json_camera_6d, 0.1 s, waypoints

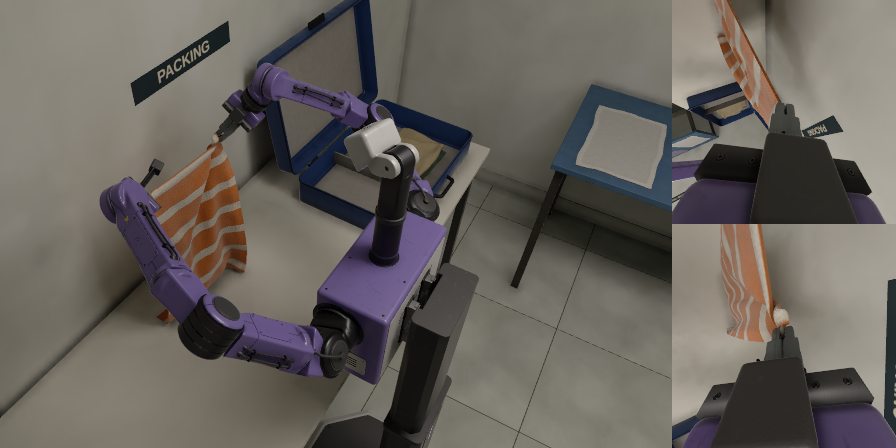R -300 -235 1611, -68 55 49, -68 -71 -14, 5. L -444 -60 1425, -12 -8 99, -69 -71 -14, 2. Base. Camera 1535, 5 -71 -70
{"right": {"position": [-0.300, -0.235, 1.611], "rotation": [-0.273, 0.433, -0.859, -0.685, -0.715, -0.143], "gripper": 0.005}, "left": {"position": [-0.444, -0.060, 1.425], "rotation": [-0.713, 0.701, -0.029, -0.691, -0.709, -0.141], "gripper": 0.002}, "base": [0.000, 0.000, 0.000]}

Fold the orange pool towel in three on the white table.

{"right": {"position": [-0.273, -0.203, 1.617], "rotation": [-0.271, 0.440, -0.856, -0.680, -0.717, -0.153], "gripper": 0.004}, "left": {"position": [-0.418, -0.028, 1.432], "rotation": [-0.721, 0.692, -0.036, -0.681, -0.717, -0.147], "gripper": 0.000}, "base": [0.000, 0.000, 0.000]}
